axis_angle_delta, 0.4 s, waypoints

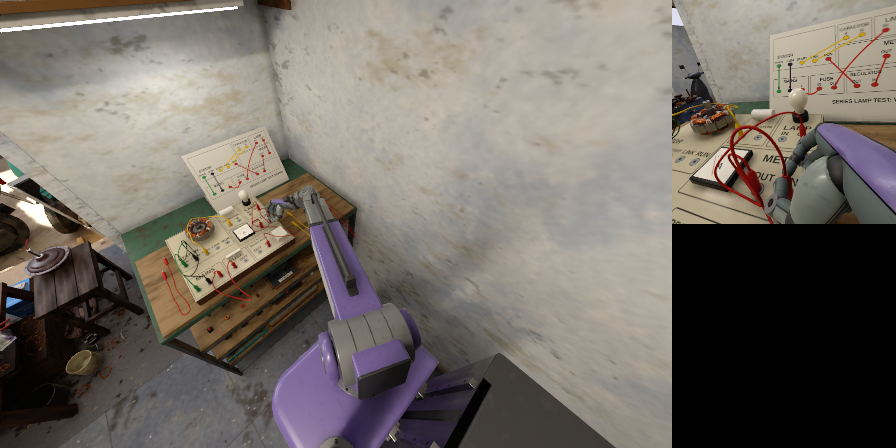R 705 -101 927, 1 74 -67, 100 0 1, 0, tips 21 37 103, 20 55 101, 7 33 70, -8 29 64, -17 31 56. Base. Head -42 50. Camera 10 120 1673, 48 -43 -76, -67 -74 0

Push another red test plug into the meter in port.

rotation: -0.03 0.98 0.18 0.6; thumb: -0.1 1.9 -1.2; index: 0.4 -1.6 -1.1; middle: 0.0 0.0 0.0; ring: 0.0 0.0 -0.1; little: 0.1 -0.1 0.2
base: 0.0 0.0 -0.1
